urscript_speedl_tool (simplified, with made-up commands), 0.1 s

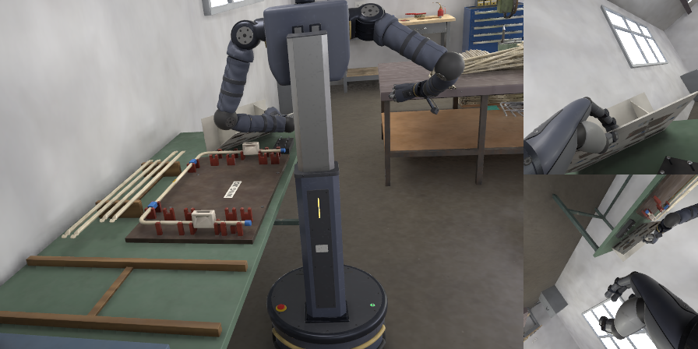R 568 505 2061, 13 0 99, -93 35 12, 34, tips 15 22 124, 24 71 126, 6 72 125, -10 40 66, -22 40 59. L -21 605 2169, -23 60 76, 42 77 -48, 0, tips 15 -41 124, 23 -53 125, 9 -54 124, -10 -42 56, -22 -42 51. Base. Camera 1562, -4 37 93, 99 11 0

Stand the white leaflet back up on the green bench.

right: speedl(in_tool([0.000, 0.000, 0.000, 0.00, 0.00, 0.00]), a=5)
right: rq_move(163)
right: set_thumb([0.000, 0.000, 0.000])
right: set_index([0.000, 0.000, 0.000])
right: set_middle([0.000, 0.000, 0.000])
right: set_ring([0.000, 0.000, 0.000])
right: set_little([0.000, 0.000, 0.000])
left: speedl(in_tool([0.002, -0.150, -0.006, -0.41, -0.03, -0.14]), a=5)
left: rq_move(255)
left: set_thumb([0.000, 0.000, 0.000])
left: set_index([0.000, 0.000, 0.000])
left: set_middle([0.000, 0.000, 0.000])
left: set_ring([0.000, 0.000, 0.000])
left: set_little([0.000, 0.000, 0.000])
set_base([0.000, 0.000, 0.00])
